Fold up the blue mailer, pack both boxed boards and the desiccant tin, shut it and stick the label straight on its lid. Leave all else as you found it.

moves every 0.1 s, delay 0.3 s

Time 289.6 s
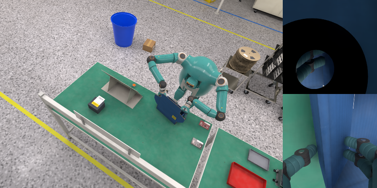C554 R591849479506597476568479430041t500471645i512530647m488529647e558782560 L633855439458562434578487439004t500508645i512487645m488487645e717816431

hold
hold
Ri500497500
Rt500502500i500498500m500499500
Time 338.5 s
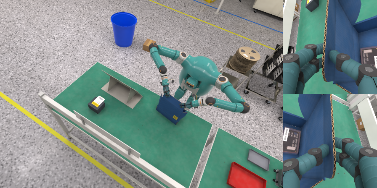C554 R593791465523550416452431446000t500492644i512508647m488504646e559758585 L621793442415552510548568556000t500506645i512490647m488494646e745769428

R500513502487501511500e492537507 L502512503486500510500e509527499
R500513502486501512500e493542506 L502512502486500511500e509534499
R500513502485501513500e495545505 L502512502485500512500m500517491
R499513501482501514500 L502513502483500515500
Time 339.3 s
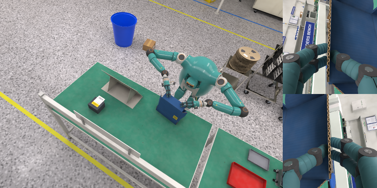C554 R597799469511513401487402485000t500491644i512506646m488505646e555789592 L624800445401515494514598515000t500506645i512492646m488493646e754795430

R497503498
R497503498500500499500
hold
hold
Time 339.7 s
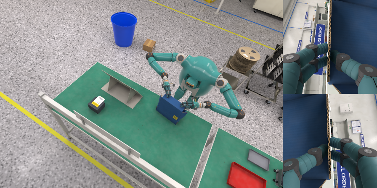C554 R597800469509507401493400493000t500491644i512506646m488505646e556796593 L624801446401508493507599507000t500507645i512492646m488493646e755802431

R497505499496501504500t500511494i500489495m500489495 L500504497496500504500t500488494i500511495m500512495
R497508499493501507500t500503499i500497499m500497499 L500507497492500507500t500497499i500503499m500503499
R497511499t500499500i500501500m500501500 L500509498496499504500t500501500i500499500m500499500
R498513500501501499500t500498500i500502500m500502500 L501511499501499499500t500502500i500498500m500498500
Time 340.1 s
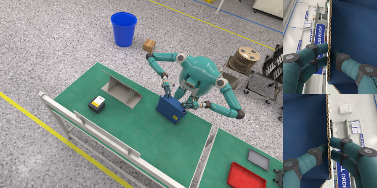C554 R597800469510504401496400496000t500491644i512506646m488505646e557799594 L624802446400505493505600505000t500507645i512492646m488493646e755805432

R499515501505501496500t500497500i500503500m500503500 L502513500504499496500t500503500i500497500m500498500
R501516502506500496500t500494500i500506499m500505499 L502515501505500496500t500506500i500495500m500497499
R501516502506500496500t500490500i500512499m500510498 L502515502506500496500t500511500i500490500m500492499
R500517501506501495500t500492501i500510500m500508498 L502516501506500495500t500510500i500492500m500493498
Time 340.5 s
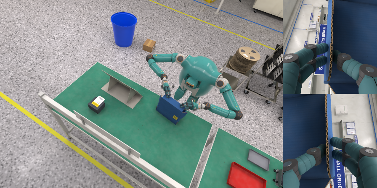C554 R597805470509503400497400497004t500489644i512509647m488512648e558804595 L625806446400504492503600504004t500509645i512489647m488487647e756810434

R499515500m500505498e500500500 L501515500m500496498
R498514499m500500498e501504500 L499513498m500502498
R497512498m500496497e501507500 L498512497m500506498
R496510497m500492498e501507499 L498510496m500509498
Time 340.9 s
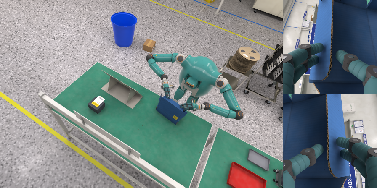C554 R598811471510509401492401491026t500480645i512519646m488527647e558803595 L626811447401509493509599510026t500520645i512481647m488473647e757810434

R496506497m500491498e501503499 L498506497m500512498
Rm500490499 Lm500512498
Rm500490499 Lm500512498
Rm500491499 Lm500510498
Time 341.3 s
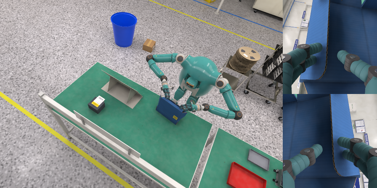C554 R597814471509509401492401490026t500479645i512520646m488526646e558806595 L625815446401509493509599510027t500521645i512480647m488473647e757812435

Lm500508498
R499495499502499498500t500492500i500508500m500502500 L500495499502499498500t500508500i500493500m500499499
R499482500507499494500t500487500i500512500m500510500 L500483501507499495500t500513500i500488500m500491500
R499473500512499491500t500489500m500513500 L499474502511499491500t500511500m500488500
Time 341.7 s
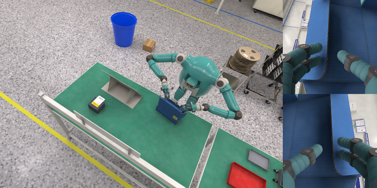C554 R597814470509509401491401490023t500479645i512520646m488519646e558806595 L625815446401510493509599510023t500521645i512480647m488481646e757812435

R497474497515499489500m500512500 L498474499514499488500m500488500
R495478495517499487500m500506501 L496478495516500486500m500491500
R494479501516500488500m500502501 L502479494516500487500m500495500
R494479515513500490500 L516479497513500490500m500500501
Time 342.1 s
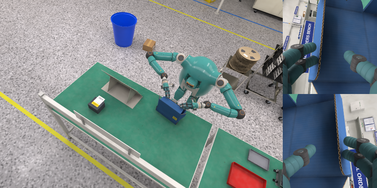C554 R596805470513522403479405475046t500467646i512531646m488530646e555786593 L625806446403523494521595524046t500533645i512469647m488470646e754795430

R493482524512500492500m500499500 L525481498510500491500
R492486522511499495500e512462520 L522486497507501490500m500502501
R490490515511498498500e511471513 L517491494505502490500e506484507
R489492512511498499500 L514493492505502490500e507487506
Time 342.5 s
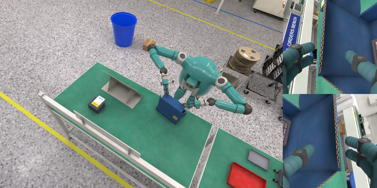C554 R593797475517539410465417457048t500467646i512532646m488533647e559764597 L630798444408540500536584541049t500533645i512468647m488466646e758773432

R484499508517496502500e501495499 L512499486503503484500
R474499502523493508500 L508498475497507476500
R469511496530490511500 L502511469495511468500
R468509489530488514500 L497510465494512467500
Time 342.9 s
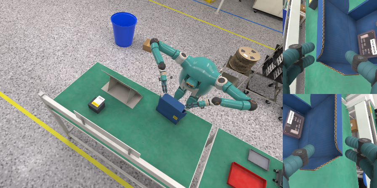C554 R587793481519554418466426442048t500467646i512532646m488532647e562756601 L637794440417555504551574544048t500533645i512468647m488468647e761765434

R470507483530489515500 L491508466493511467500
R473504476531489515500e513485419 L483504469492511467500
R478508476531489515500e522488417 L481508474491511467500
R484518482530490516500e527496422 L486519479491510466500
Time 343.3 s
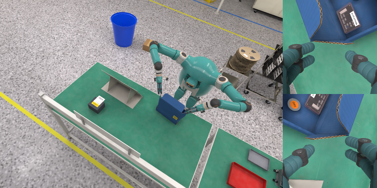C554 R573798478517587454489455411048t500467646i512532646m488532647e561752579 L637799426453588509586543526048t500533645i512468647m488468647e737765427

R490520489523492513500e523502444 L492521487493507474500
R496511495511496507500 L497511495496504488500
R499504500 L501504499498501496500
hold
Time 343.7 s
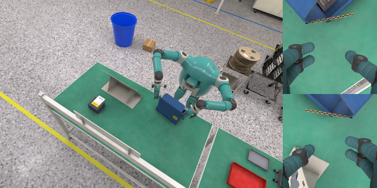C554 R566804471503600496508495400048t500467646i512532646m488532647e570750547 L632805417497600502600503509048t500533645i512468647m488468647e706761430

L499501500
hold
hold
hold
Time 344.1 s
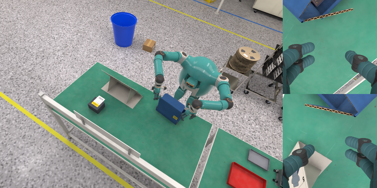C554 R565805471500600498509498400048t500467646i512532646m488532647e570750546 L632806417501600501600499508048t500533645i512468647m488468647e704761430

R513507496 L493507511
R525515491 L486515522
R528517489 L483517525e489503503
R527512489 L483512524
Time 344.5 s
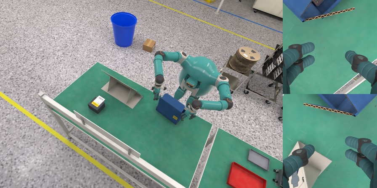C554 R567806470500600498509498400048t500467646i512532646m488532647e571750545 L631807418501600500600499509048t500533645i512468647m488468647e703762430

R527506489 L483506524
R525503491 L486503523
R521502500 L496501521
R519504510e498494507 L506503520
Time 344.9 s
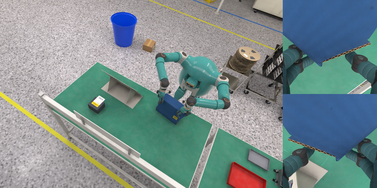C554 R580811465500600498509498400048t500467646i512532646m488532647e573752540 L623812429501600500600499508048t500533645i512468647m488468647e697763432

R516506517t500502500e496492511 L512506519t500498500
R515508518e494496512 L514508519t500497500
R513512516t500503499 L513512517
R511516515 L512516514
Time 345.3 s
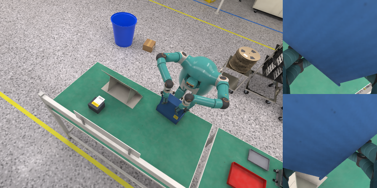C554 R588813468500600498509498400050t500465646i512532646m488532647e573749542 L625814438501600500600499508051t500535646i512468647m488468647e699763431

R510517514 L511518513t500496500
R509518514 L512519512t500496499
R509519514t500503500i500498500m500498500 L512519512i500503500
R508519514t500506499i500495499m500495499 L512520511
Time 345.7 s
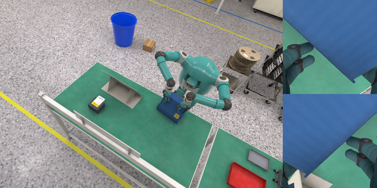C554 R593819475501600498509498400050t500466645i512533646m488532647e570750546 L630820444500600500600500509051t500534646i512466647m488468647e704766429

R506518512501500500500 L511519509i500504500e508504497
R505518510t500507499i500494500m500496500e498503501 L509519507i500505500
R504518509t500504500m500498500 L508518505
R503515507 L507515504i500505499
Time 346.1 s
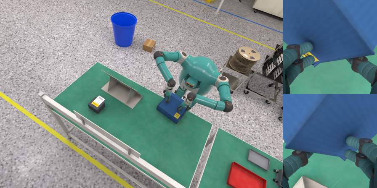C554 R597827480501600498509498400044t500469645i512532646m488529646e568753548 L636828449500600500600500508049t500533645i512465647m488468647e708769428

R502510504t500498500i500499500m500503500 L504510503t500501500i500505499
Rt500495500i500502500m500505500 L501504501i500504499
Rt500495501i500503501m500505501 Lt500502501
hold
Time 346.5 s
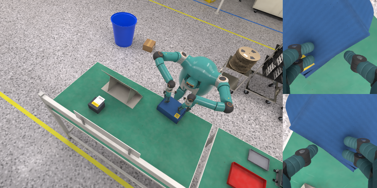C554 R598833483501600499509499400039t500472645i512529646m488527646e567754548 L638834451500600500600500509046t500531645i512469646m488468647e709771427

R499498499i500503500 L500499499t500501500i500502500
R496489496i500503500 L497489495
R492478492i500501500 L493478490
R489474489 L491474486i500500501
